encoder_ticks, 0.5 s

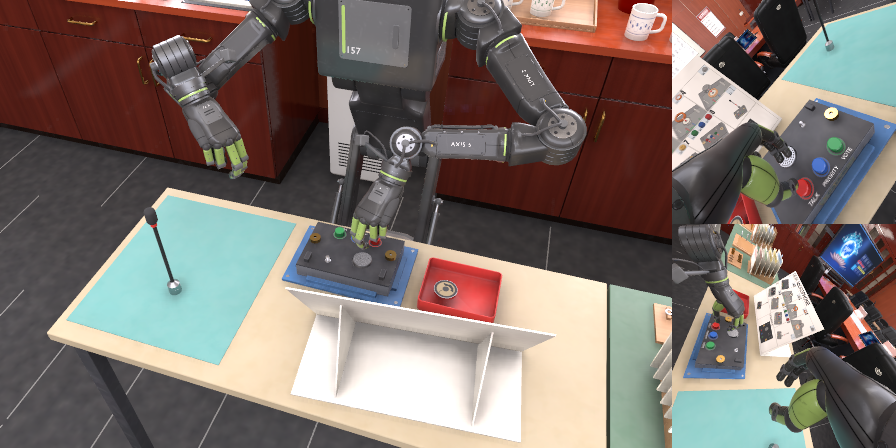R joints 53 32 -22 100 72 -100 -18, 498 -178 1084, 0 0 -100, 50 87 0, 31, tips 15 24 124, 24 70 125, 6 70 125, -10 40 66, -21 40 59. L joints 62 43 -89 123 28 -70 69, 416 89 888, 0 0 -100, -94 34 0, 29, tips 15 -25 124, 24 -69 126, 7 -69 125, -10 -40 66, -21 -39 59. Torso joints 472. Base. Camera 1280 328 1789, -68 -25 -69, -32 95 -2
2652,2418,1802,3187,2870,909,1840,31,15,24,124,24,70,125,6,70,125,-10,40,66,-21,40,59,2752,2541,1031,3450,2371,1255,2828,29,15,-25,124,24,-69,126,7,-69,125,-10,-40,66,-21,-39,59,472,0,0,2048

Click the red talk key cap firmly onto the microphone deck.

2652,2417,1802,3187,2870,909,1840,31,16,24,124,24,69,125,6,69,125,-10,40,66,-22,40,59,2732,2541,1024,3433,2348,1275,2828,29,15,-25,124,24,-69,126,7,-69,125,-10,-40,67,-21,-39,59,472,0,0,2048
